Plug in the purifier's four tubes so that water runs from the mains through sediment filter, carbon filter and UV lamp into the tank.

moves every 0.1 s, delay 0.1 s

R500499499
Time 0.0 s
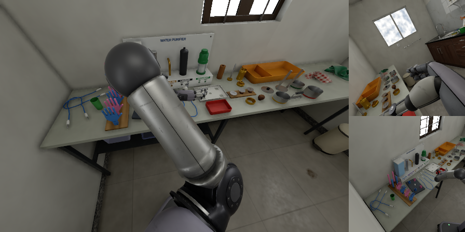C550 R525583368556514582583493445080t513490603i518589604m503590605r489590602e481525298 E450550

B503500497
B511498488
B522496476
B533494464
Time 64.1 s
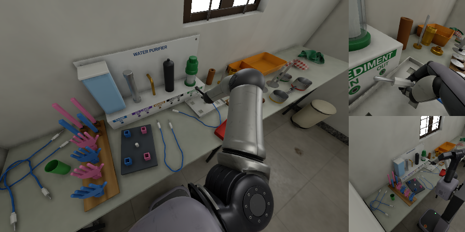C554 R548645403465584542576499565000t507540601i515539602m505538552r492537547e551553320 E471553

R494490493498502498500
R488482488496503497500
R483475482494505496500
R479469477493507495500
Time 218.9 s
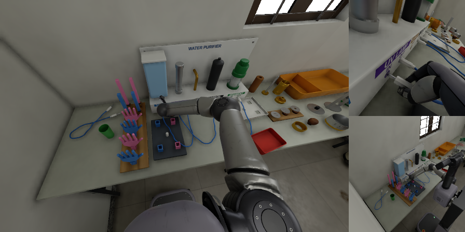C553 R504648372491588546598500519000t512535602i514542603m505538554r492536547e541575315 E489553

R496498514t508536473i509464468
R496498514t510538469i511462463
R496497511
R496497512i510462464
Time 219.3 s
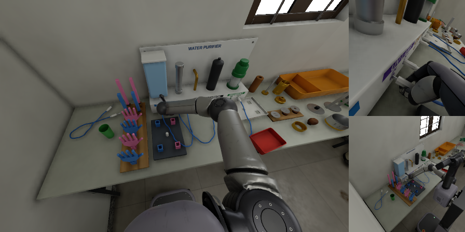C553 R504648375491588546598500519000t509537601i515541603m505538553r492537547e539575315 E489553

R496497513
R496497515
R496497516
R495497517t512536471
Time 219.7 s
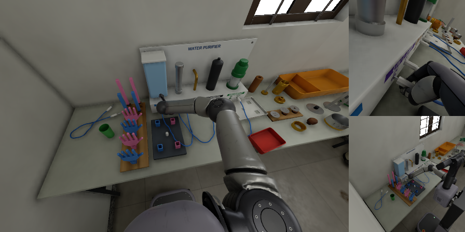C553 R503648377491588546598500519000t508538600i515541603m505538552r491537547e538576316 E489553

R496497514
R497496511
R497497513
hold
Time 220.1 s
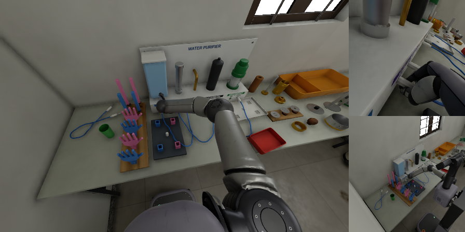C553 R503648379491588546598500519000t508538600i515541603m505539552r491537547e537577316 E489553

R497497512
R498497508
R499497503502500500500
R500497498
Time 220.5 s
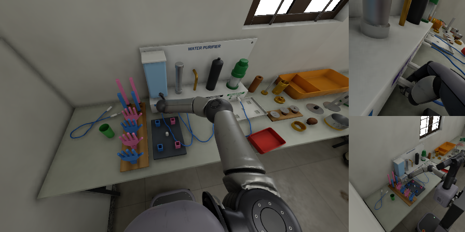C553 R503648380491588546598500519000t508538600i515541603m505539552r491537547e536577316 E489553

R501497494503500500500
hold
R501496495
hold
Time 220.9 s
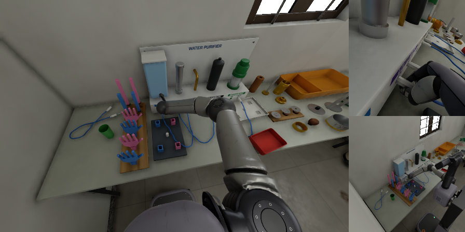C554 R503648377491587548598500519000t509538601i515541603m505538552r492537547e539576314 E489553

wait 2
R500497496t510533475i509465470r500499501
R500498497t507517491i504481488m500501503r500498503
R500498498t504493502i499506501m500498508r500498505
Rt503484504i498517503m500499507r500497507
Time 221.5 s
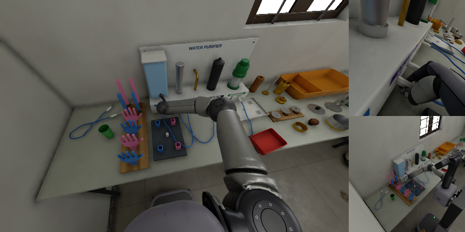C554 R503648376491587548598500519000t509537601i515541603m505538552r492536547e539575314 E489553

R500493495t503483503i498518502m500499506r500498507
R501489492t502485502i498516501m500500504r500500507
R503479486500499500500t500495500i499505500r500501506
R503469481500498500500i500499500m500500502e522481498
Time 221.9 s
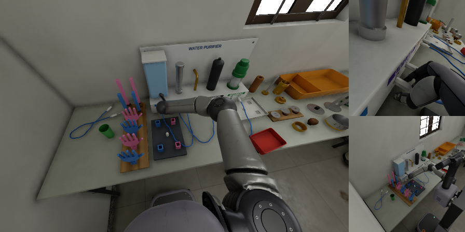C553 R503646376491587548598500519015t513521604i513559605m505537559r492533554e540574315 E489553

R502458474498494499500m500500502r500501500
R500452469496489498500t500501500r500500498
R497447465493483498500
R493445462493478497500
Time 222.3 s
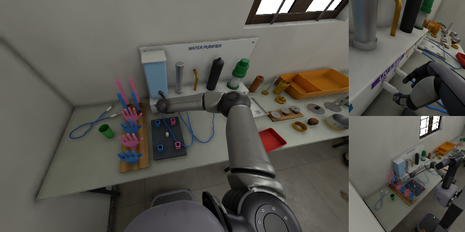C553 R504634369489588546597500525015t512520604i513558605m505537562r492534557e547566314 E489553

R487444460493473497500
R481445460495470497500
R475446460497468498500
R471448461498467499500e518476485
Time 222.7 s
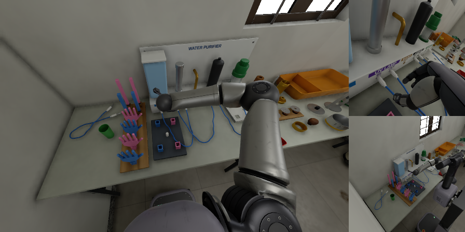C553 R500616356480591535586500551015t512520604i513558605m505537562r492534556e557554309 E489553

R469450462499467499500
R470453465499468499500
R473458469499472499500
R477465474499476499500
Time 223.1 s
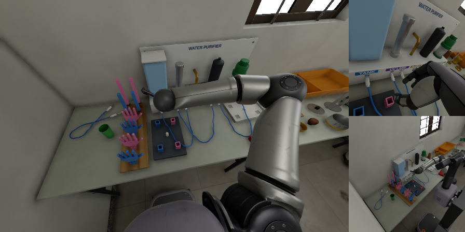C553 R490599343470592524561500579015t512520604i513558605m505537562r492534556e563546304 E489553

R483475481500483499500
R488483487500488500500
hold
hold
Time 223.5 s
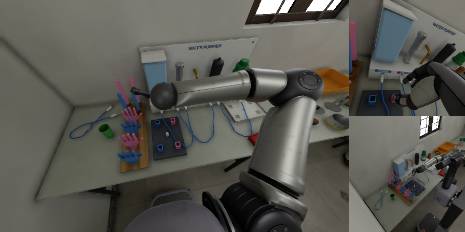C553 R484589336466593516541499591015t512520604i513558605m505537562r492534556e564542302 E489553

hold
R499499499
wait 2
Ri500501500
Rt500493502i499509502
Rt500482502i499520501
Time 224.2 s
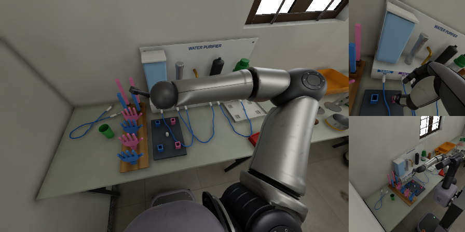C553 R484588335465593515539500592015t512520604i513558605m505537562r492534556e565541301 E489553

Rt500474500i500526499
Rt501476497i501522497
hold
Rt500493498
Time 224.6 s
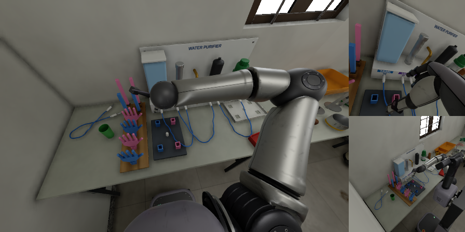C553 R484588335465593515539500592051t513497605i512584605m505537562r492534556e565541301 E489553

hold
hold
B501502503
B504506514
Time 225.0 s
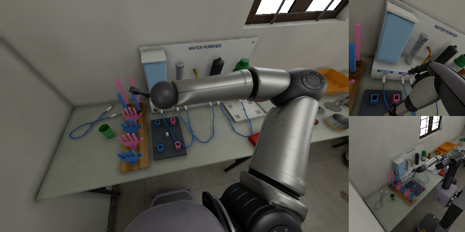C553 R484588335465593515539500592060t513490603i513589604m505537562r492534556e565541301 E489553

B508513528
B511519543
B514525555
B516530565
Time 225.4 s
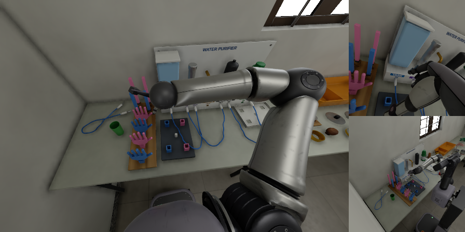C553 R483588335465593515539500592060t512490603i513589604m505537562r492534556e567541300 E489553

B518533571
B518534574
B518534574
B517532571
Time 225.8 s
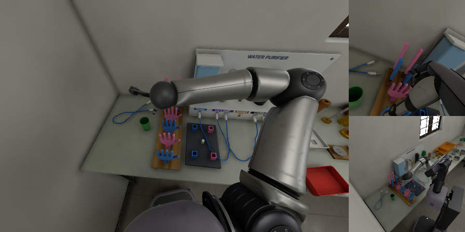C554 R483588335465593515539500592060t512490603i513589604m505537562r492534556e569541299 E489553

B516529564
B513524554
B511519541
B507512527
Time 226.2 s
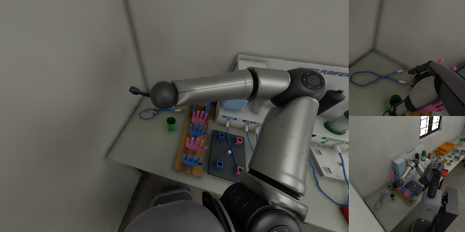C554 R484589335466593515539500592060t513490603i513589604m505537562r492534556e568541299 E489553

B503505512
hold
hold
hold
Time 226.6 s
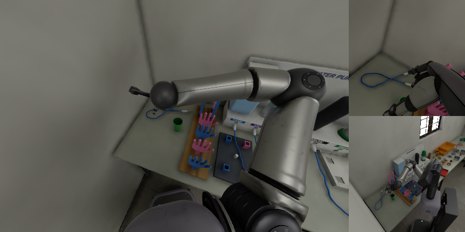C553 R484588335465593515539500592060t513490603i513589604m505537562r492534556e565541301 E489553

hold
hold
hold
hold
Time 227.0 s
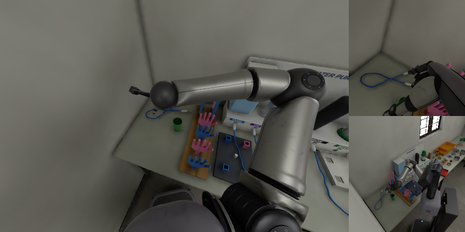C553 R484588335465593515539500592060t513490603i513589604m505537562r492534556e565541301 E489553

R498502501t500507501i500497501
R495506504t500511499i499491499
R490513509t500514493i500489496
R487519514500501500500t500513488i500488490
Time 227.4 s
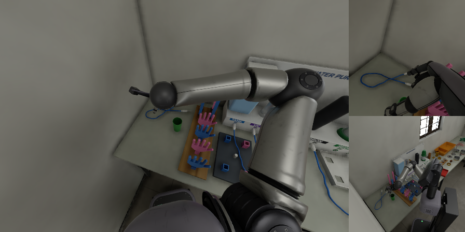C553 R483590336465593515539500592049t513498604i512582605m505537562r492534556e564542302 E489553

R482526519t500510488i500489488
R479531522t501511492i501490491
R477534524500501501500t501510496i501490495
R477535525t501509499i501490499
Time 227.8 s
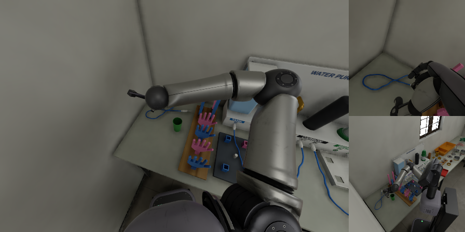C553 R477598342465593515540500592027t513512591i513567592m505537562r492534556e558544306 E489553

R477535525501501501500t501510500i501489500
R478535524t500506499i501494498m500500499r500500499
R479535522501501500500t499497500i500497500m500499500
R481535520t500502500i500498500e476524510
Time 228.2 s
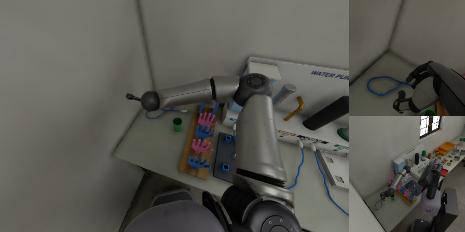C553 R470610351465592516541500591012t514522590i514557591m505537562r492534555e549550310 E489553

R483535518t501505498i502489497m500500499r500500499
R486534515t501500500i500498500m500501500r500500501
R489533512t500502499i500498500r500500501
R491533510500500501500t500500501i499504502m500500501
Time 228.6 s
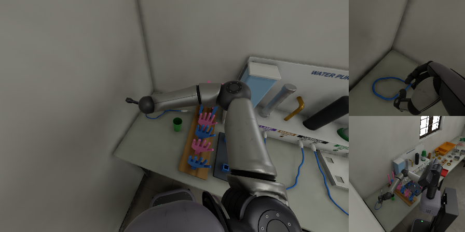C553 R465622357465592516542500591008t514523590i515551590m505537562r492534555e541558313 E489553

R492532508
R492531507
R493531506i500501500
R494529505
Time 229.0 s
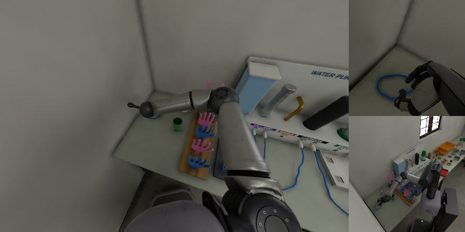C553 R462633360464592516542500591008t514524591i515554592m505537562r492534556e536564314 E489553

R496523504
R497516503
R498509501
hold
